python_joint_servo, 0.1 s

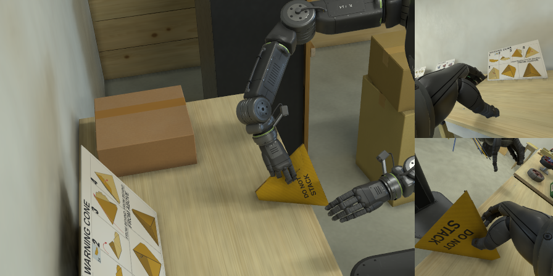R joints 87 16 -117 72 130 -59 -57, 476 -21 75, -22 -24 -95, -21 96 -20, 37, tips 13 12 105, 20 64 105, 5 59 105, -8 33 51, -18 33 46. L joints -19 39 -32 137 -54 -61 108, 409 192 124, 74 -19 -65, -63 -55 -55, 70, tips 12 2 104, 18 -80 105, 3 -81 105, -11 -81 102, -23 -81 89. Torso joints 753. Base. Camera 812 1213 1144, -9 -80 -59, -98 16 -8
right.servo_j([1.524, 0.273, -2.034, 1.251, 2.261, -1.025, -1.000])
right.gripper.move(0.037)
right.move_thumb(0.013, 0.012, 0.105)
right.move_index(0.020, 0.064, 0.105)
right.move_middle(0.005, 0.059, 0.105)
right.move_ring(-0.008, 0.033, 0.051)
right.move_little(-0.018, 0.033, 0.046)
left.servo_j([-0.336, 0.685, -0.558, 2.385, -0.944, -1.073, 1.886])
left.gripper.move(0.070)
left.move_thumb(0.012, 0.002, 0.104)
left.move_index(0.018, -0.080, 0.105)
left.move_middle(0.003, -0.081, 0.105)
left.move_ring(-0.011, -0.081, 0.102)
left.move_little(-0.023, -0.081, 0.089)
torso.move(0.753)
base.move(0.000, 0.000, 0.000)

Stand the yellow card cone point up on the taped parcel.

right.servo_j([1.530, 0.275, -2.034, 1.255, 2.261, -1.029, -0.997])
right.gripper.move(0.022)
right.move_thumb(0.013, 0.020, 0.104)
right.move_index(0.019, 0.062, 0.105)
right.move_middle(0.005, 0.054, 0.104)
right.move_ring(-0.008, 0.035, 0.051)
right.move_little(-0.018, 0.034, 0.046)
left.move_ring(-0.010, -0.081, 0.102)
left.move_little(-0.023, -0.082, 0.089)
